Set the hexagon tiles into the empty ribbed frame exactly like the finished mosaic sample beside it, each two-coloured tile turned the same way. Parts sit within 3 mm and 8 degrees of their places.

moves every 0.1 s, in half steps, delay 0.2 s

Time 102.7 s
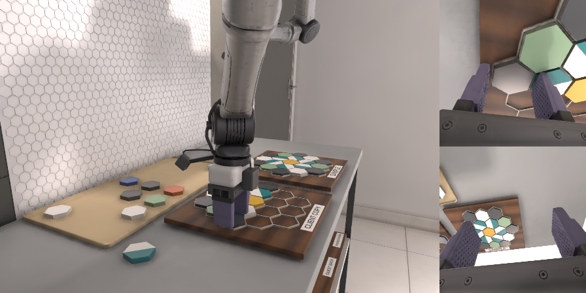C514 R524513550500600500546500589094e586458603 L506570394500600500546500589056e513457348

L451482507
L421492513500498500500
L402498519500498500500
L394500519500498500500e435510515
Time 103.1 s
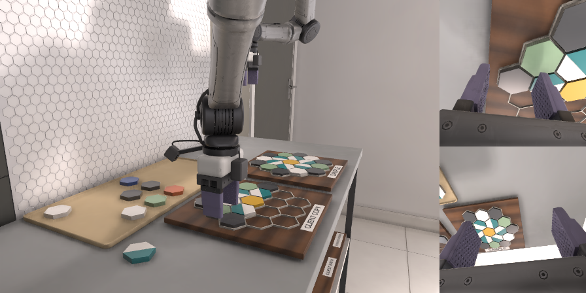C514 R524513550500600500546500589094e586458603 L499566395500600500545500589056e509454346

L395500517500496500500e437510517
L395498515
L395498517500496500500
L394500519
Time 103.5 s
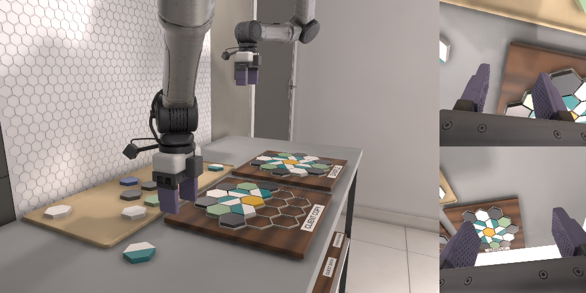C514 R524513550500600500546500589094e586458603 L478566399500600500543500590056e497456349

L397500518500498500500
L397500518500498500500
L395500517500496500500
L394500519
